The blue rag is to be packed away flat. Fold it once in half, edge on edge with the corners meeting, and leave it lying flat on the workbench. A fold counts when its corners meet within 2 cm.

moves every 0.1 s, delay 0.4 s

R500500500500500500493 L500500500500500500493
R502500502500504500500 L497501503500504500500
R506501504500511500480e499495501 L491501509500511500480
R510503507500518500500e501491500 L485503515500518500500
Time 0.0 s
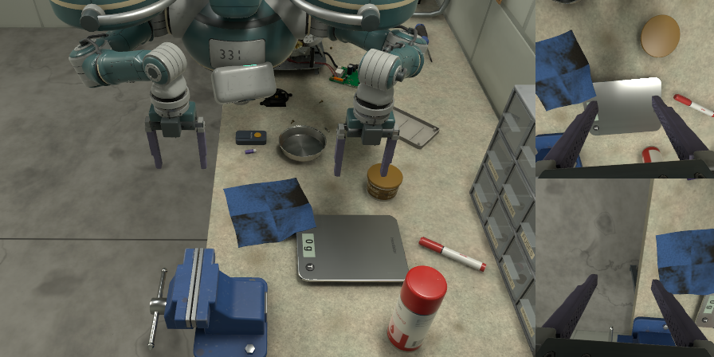C545 R456674431500600500600500499080e414633462 L545672423500600500600500499080e568631470

R513505510500524500469e502491500 L480506519500524500470
R516508512500529500500e504496499 L476509523500529500500e505504504
R518510513500533500472e505498499 L474511526500532500474e505507502
R519512514500534499500e506500498 L473513527501534500500e503506501
R518514514500534499485 L472516527501534501486e501504501
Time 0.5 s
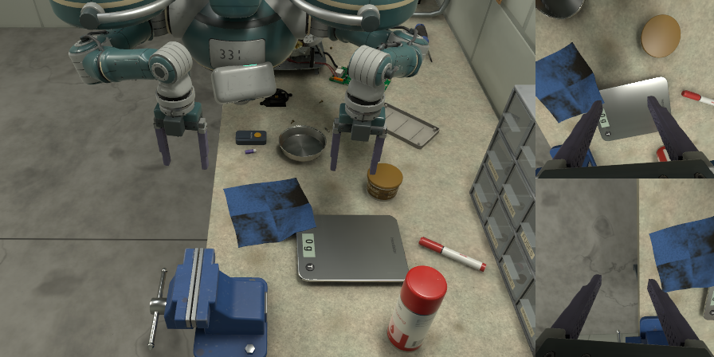C545 R458674433500600500598500482064e414631462 L541673428500600500598500481062e569632471

R518515514500534500500 L472517527501534501500e501500500
R519516514501534500500 L472518528501534500500e498499498
R518516513500533499500 L474518526500532500500e496502496
R516516512500531499500 L475518524500530501500
R513513510500525500500 L480515520501525501500
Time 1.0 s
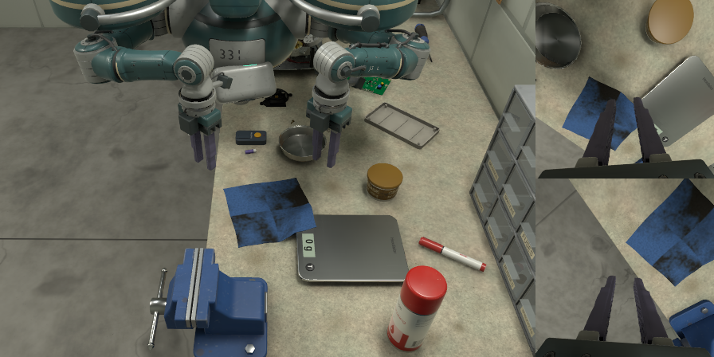C545 R467680440500600499572500431026e417630462 L528679441500600499572499431026e571635472

R511511508500520500500 L484512515501520500500
R507507505500513500500 L490508510500512500500
R503503502 L495504505500505500500
R501501500
hold
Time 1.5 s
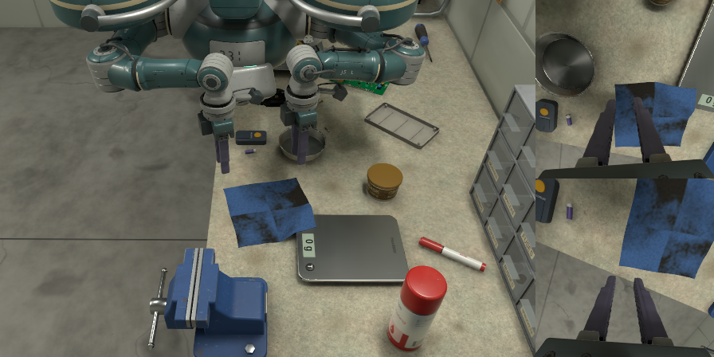C545 R476688446500600500529500404026e422634460 L516688453500600500529500404026e568637470

R500500500
R500503500 L500503500
R500516500 L500516500
R500529501 L501530500
R500536502 L501537501
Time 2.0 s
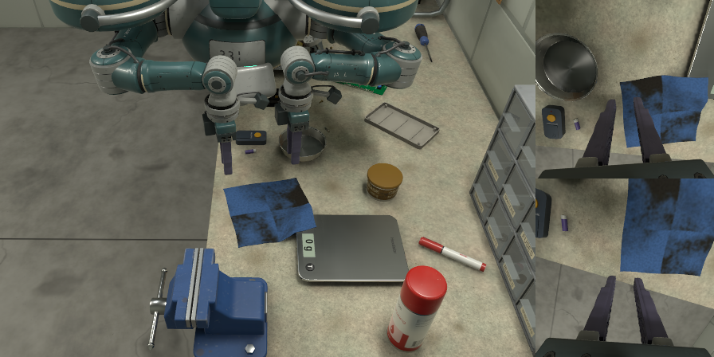C545 R477689446500600500522500402026e423635460 L514689455500600500521500402026e567638469

R500535501 L501535501
R500527500 L500526501
R500516500 L500516500
R500509500 L500509499
R500506499500501500493 L500506499500500500494
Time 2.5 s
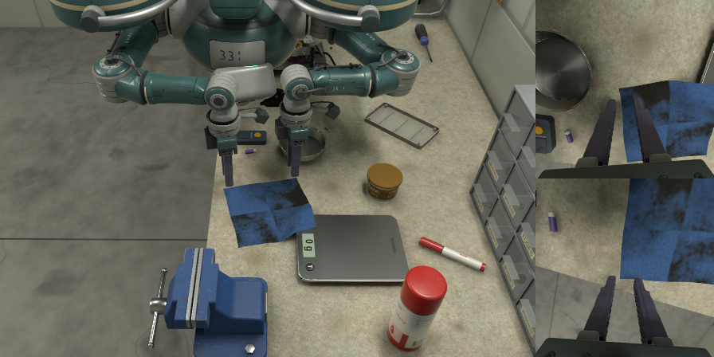C545 R477701447500600500522500402026e423640460 L514701455500600500521500402026e567643470

L500503499
R501501499500500500487 L500501499500500500487
R501500498 L501500498
R501500497500500500485 L501500497500500500483
R501500497 L501499497
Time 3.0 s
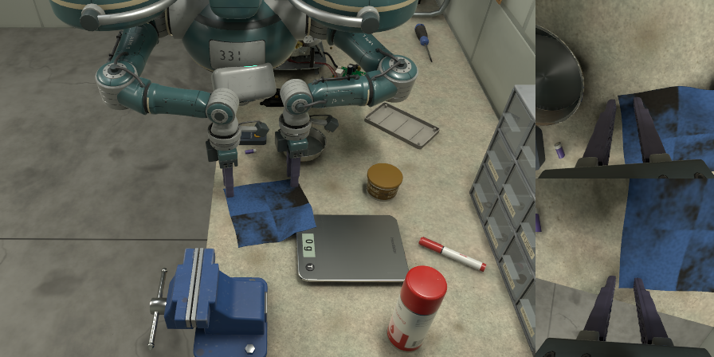C545 R477708447500600500521500402026e423645461 L514708455500600500521500402026e567647471

R501500497500500500495 L500500497500500500495
R501500496 L501500496
R501500496 L501500496
R501500496 L501500497
L501500497
